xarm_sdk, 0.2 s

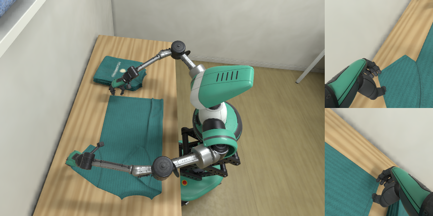R 644 -258 65, 1 0 -100, 100 1 1, 35, tips 15 22 124, 21 72 126, 4 72 125, -13 72 122, -27 74 109. L 766 249 69, 1 -1 -100, -86 51 -2, 40, tips 15 -20 124, 21 -74 125, 4 -74 125, -12 -74 122, -28 -76 109. Base. Camera 446 674 1134, -8 -61 -79, -99 -1 11
right.set_servo_cartesian([643.9, -258.4, 65.1, 179.5, 0.1, 90.8])
right.set_gripper_position(310)
right.move_thumb(15.0, 22.1, 124.0)
right.move_index(21.3, 72.4, 125.5)
right.move_middle(3.6, 71.9, 125.0)
right.move_ring(-12.6, 72.4, 121.8)
right.move_little(-27.4, 74.2, 109.4)
left.set_servo_cartesian([766.0, 248.8, 68.7, -179.0, -0.2, -120.9])
left.set_gripper_position(350)
left.move_thumb(15.0, -19.8, 124.2)
left.move_index(21.0, -74.3, 125.3)
left.move_middle(3.9, -74.4, 125.3)
left.move_ring(-12.4, -74.5, 121.9)
left.move_little(-27.6, -76.4, 109.3)
base.move(0.0, 0.0, 0.0)

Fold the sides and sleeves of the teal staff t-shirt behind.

right.set_servo_cartesian([643.1, -258.4, 65.7, 179.4, 0.1, 90.8])
right.set_gripper_position(311)
right.move_thumb(15.1, 21.2, 124.0)
right.move_index(21.4, 73.1, 125.3)
right.move_middle(3.4, 72.6, 125.7)
right.move_ring(-12.5, 72.5, 121.8)
right.move_little(-27.5, 74.1, 109.4)
left.set_servo_cartesian([765.3, 248.8, 69.4, -178.9, -0.1, -120.9])
left.set_gripper_position(351)
left.move_thumb(14.7, -19.9, 124.4)
left.move_index(20.8, -74.3, 125.4)
left.move_middle(4.0, -74.5, 125.3)
left.move_ring(-12.4, -74.6, 121.9)
left.move_little(-27.5, -75.8, 109.3)
base.move(18.9, 0.0, 0.0)
